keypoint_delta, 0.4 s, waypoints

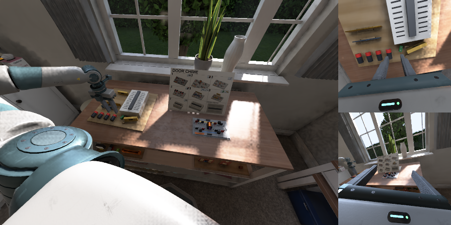R 500 337 -98, -17 7 98, 91 38 13, 128. L -366 548 482, 1 100 0, 98 -1 -21, 42. Base. Head 30 50. Camera 652, 0 76 65, 100 0 0

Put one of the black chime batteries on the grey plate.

R500500500 L472504505498501500499500501 B500500500 E500500
